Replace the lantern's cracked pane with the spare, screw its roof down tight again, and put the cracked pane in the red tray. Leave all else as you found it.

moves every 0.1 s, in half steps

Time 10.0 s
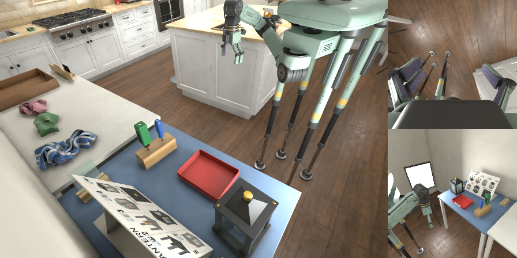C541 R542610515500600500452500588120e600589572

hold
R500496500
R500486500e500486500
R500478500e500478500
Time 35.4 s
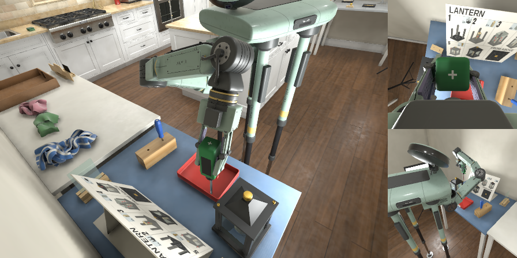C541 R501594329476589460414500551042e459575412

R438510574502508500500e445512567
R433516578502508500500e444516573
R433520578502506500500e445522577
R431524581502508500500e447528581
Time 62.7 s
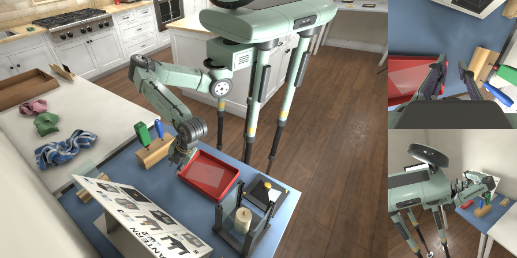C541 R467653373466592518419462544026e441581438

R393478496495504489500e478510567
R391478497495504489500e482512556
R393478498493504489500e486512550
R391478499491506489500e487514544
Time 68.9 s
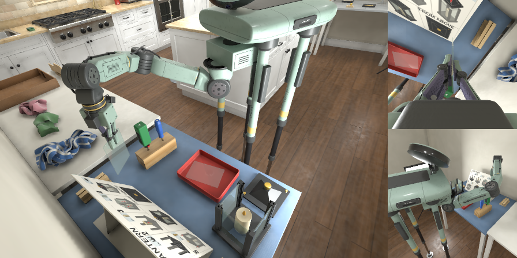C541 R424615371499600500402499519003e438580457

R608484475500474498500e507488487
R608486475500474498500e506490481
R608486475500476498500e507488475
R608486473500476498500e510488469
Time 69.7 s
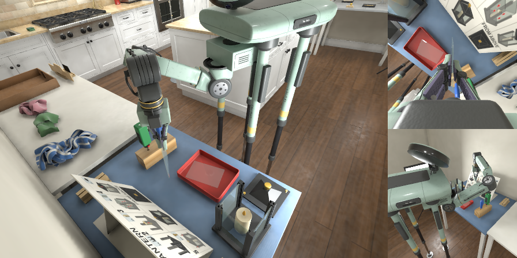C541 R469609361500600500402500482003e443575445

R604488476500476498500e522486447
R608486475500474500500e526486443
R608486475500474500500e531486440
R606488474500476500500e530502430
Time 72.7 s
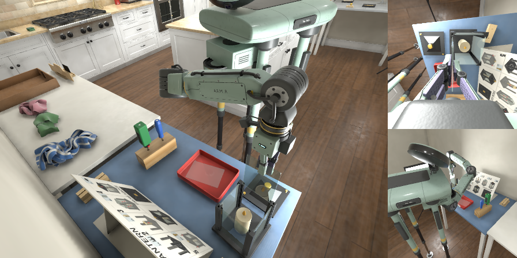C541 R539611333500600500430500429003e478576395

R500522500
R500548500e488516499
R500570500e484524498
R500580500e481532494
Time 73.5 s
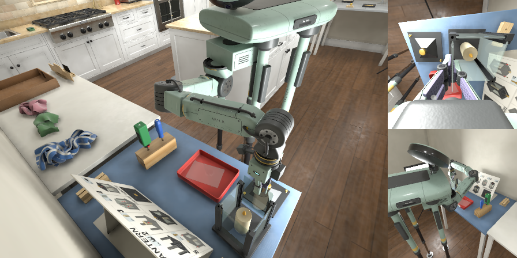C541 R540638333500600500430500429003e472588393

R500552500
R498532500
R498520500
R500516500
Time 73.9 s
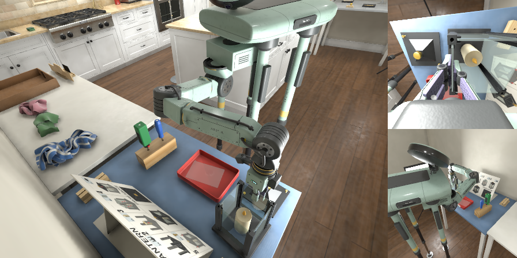C541 R539647334500600500430500429003e471592392

hold
hold
R500504500500498500518
hold
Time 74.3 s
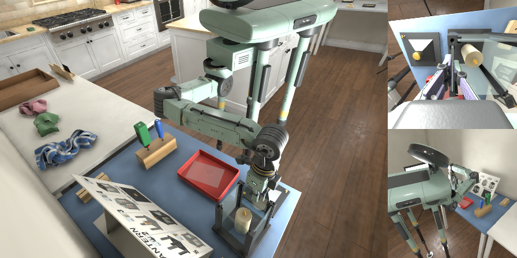C541 R539648334500600500430500429005e471592392

R500502500500500500500
hold
hold
hold
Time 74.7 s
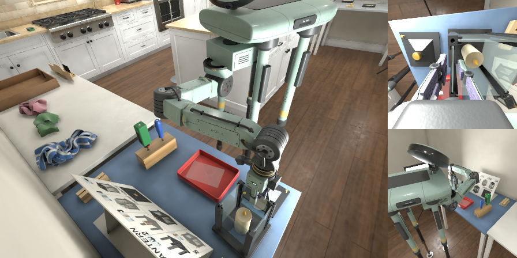C541 R539648334500600500430500429024e471593392

hold
hold
R500476500
R500452500
R500438500e511466505
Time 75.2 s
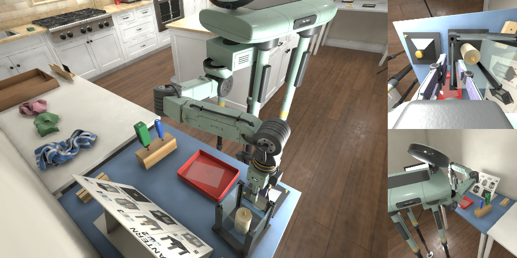C541 R539642334500600500430500429024e471591392

R502440502500502500526
R509452509500506500500
R516466520500512502500
R528480535500520502500
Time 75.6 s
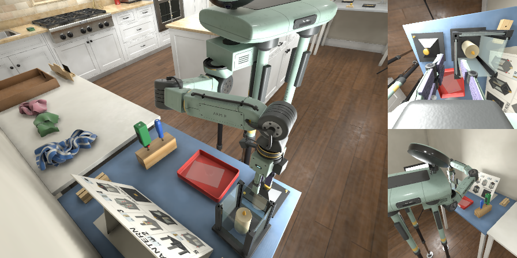C541 R542632336500600500426500433041e473585394

R540488546500528500500e507476507
R542502551502534500500e504488504
R540514550502534500500e503514492
R537532544500534500500e501520490
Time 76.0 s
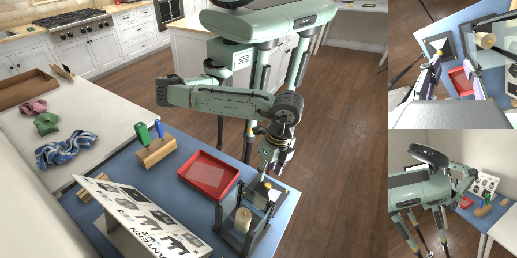C541 R550634347500600500412500453050e474583394

R533546538500536500500
R526556531502536500500
R521564526502534498500
R519570522500534498500
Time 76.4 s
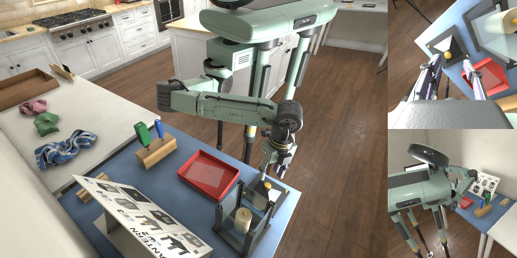C541 R556646353500600500403500477050e474586392

R514568518500534500500e501514494
R512562515500532500500e503510494
R509554511500526500500e501512494
R505532507500514498500
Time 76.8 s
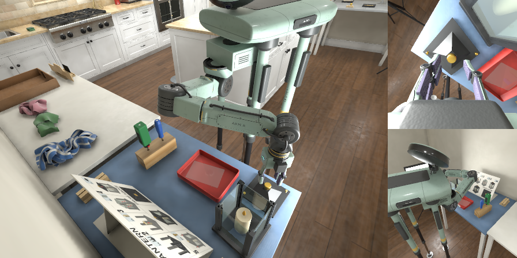C541 R558658356500600500400500497050e475589390

hold
R500500500500502500500
hold
hold
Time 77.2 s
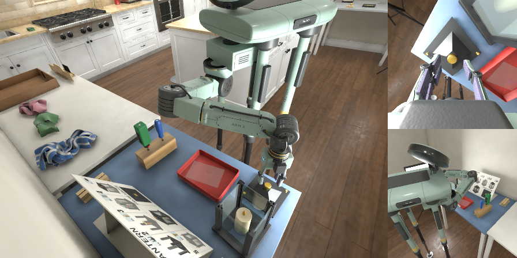C541 R558659356500600500400500500050e475590390

hold
hold
R500516500500498500500
R500532500
R500540502
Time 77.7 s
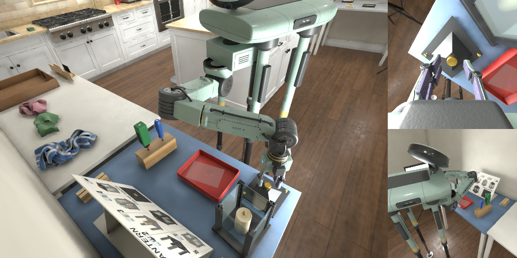C541 R558663356500600500400500499050e475592390

R500538500
R500532500
R500522500e500506498
R500512500e500498500
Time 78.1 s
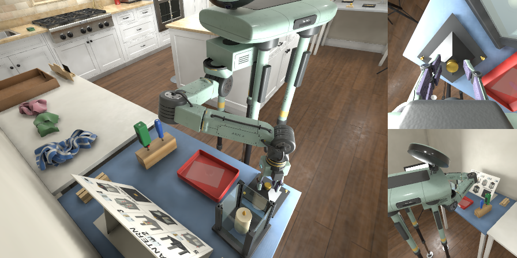C541 R558670356500600500400500499050e475595388

hold
hold
R500500500500500500460
R500500500500500500460
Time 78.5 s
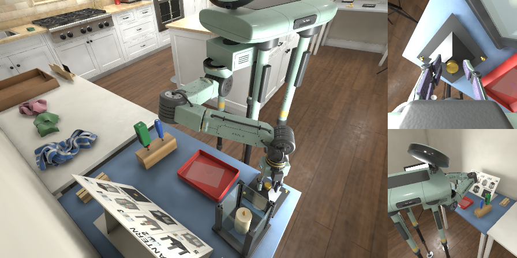C541 R558670356500600500400500499046e475595388

R500500500500500500460
R500500500500500500460
R500500500500500500466
hold
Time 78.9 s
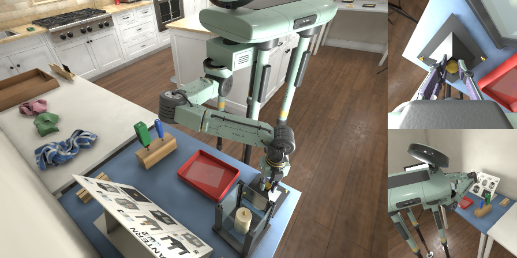C541 R558670356500600500400500499024e475595388

hold
hold
hold
hold
R500490500
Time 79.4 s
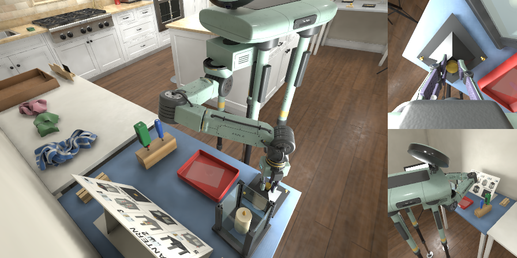C541 R558670356500600500400500499024e475595388

R500478500
R500464500
R500458500
R500470500
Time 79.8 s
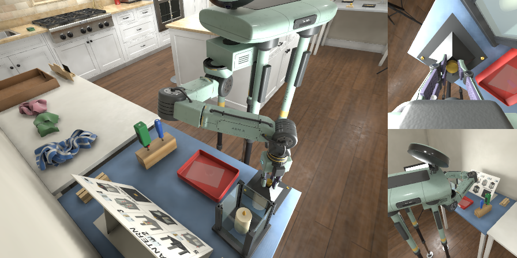C541 R558663356500600500400500499024e475592389

hold
R500498500
hold
R500494500
R500474500
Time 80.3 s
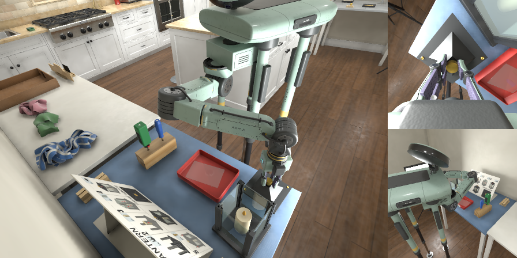C541 R558662356500600500400500499024e475592390

R502448498e501472510
R502422498e503480506
R502404496e502490502
R499398494e503480506
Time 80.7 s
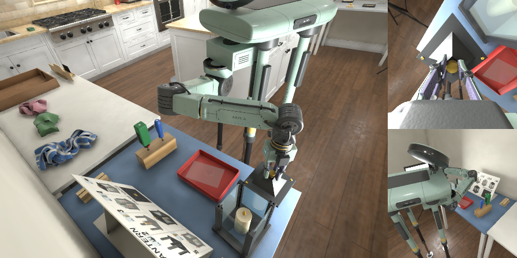C541 R558647356500600500400500499024e475588391

R497400492e509466509
R491408489e509462511
R484418482e505468511
R475436475e499478512
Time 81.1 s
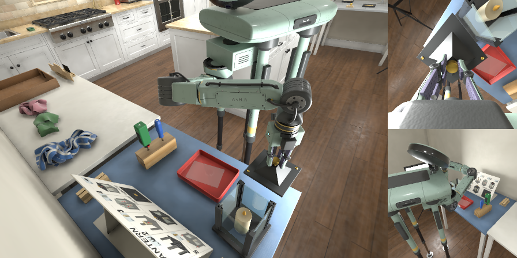C541 R556627353500600500400500499024e477581393

R466458468e495490509
R451474457e489498509
R439486445e485506508
R432496435e486510504
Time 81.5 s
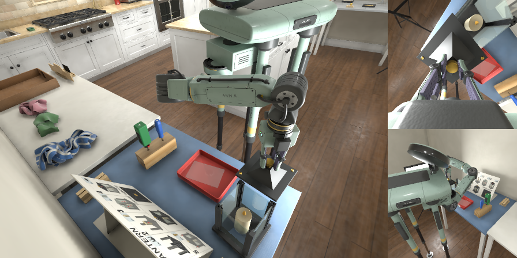C541 R547621344500600500400500499024e475581395

R431498429e490514499
R435500427e498512496
R444502430e507510491
R457504445e507508491
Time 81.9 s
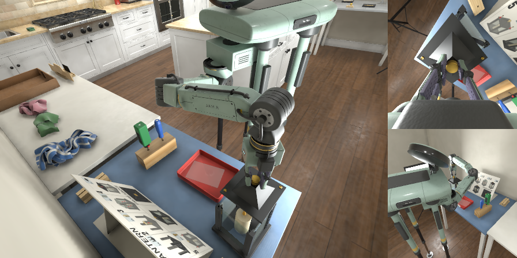C541 R533621329500600501400500499024e474583393

R471508461e505508493
R484516480e500508496
R493524491e494510501
R498516496
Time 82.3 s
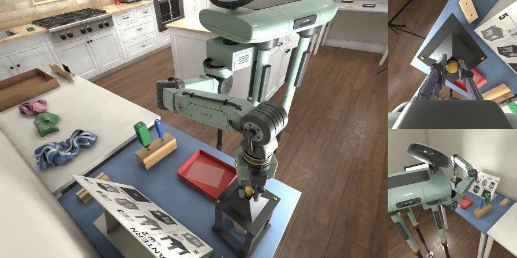C541 R529625324500600500400500499024e474585392

R500506500
hold
hold
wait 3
R500500500
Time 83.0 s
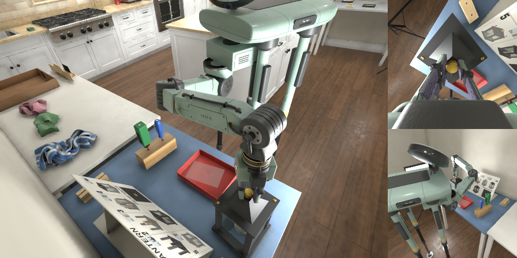C541 R529625324500600500400500499024e474586392

R502504500
R502504500
R500504500
R500504500
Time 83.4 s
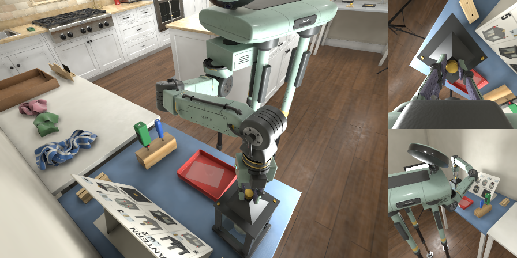C541 R529627324500600500400500499024e474586392

R500506500
hold
hold
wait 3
R500504500
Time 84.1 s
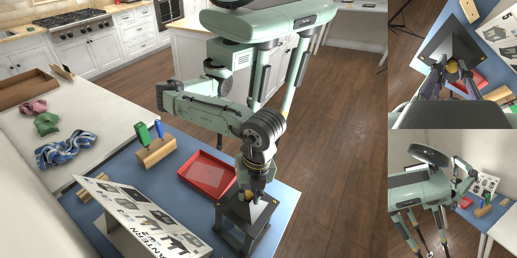C541 R529627324500600500400500499024e474587392

R500508500
R498508500
R500508500
hold
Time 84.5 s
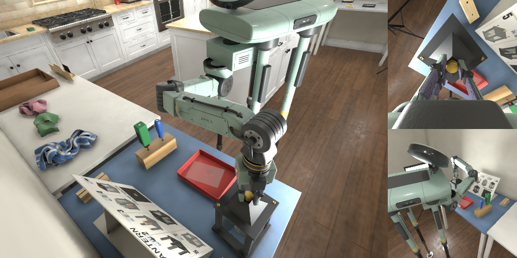C541 R529629324499600500400499499024e474587392

hold
R500500500
hold
R500502500500500500526
hold
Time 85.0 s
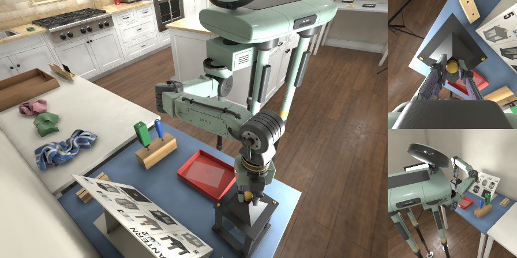C541 R529629324500600500400500499024e473588392

hold
hold
hold
hold
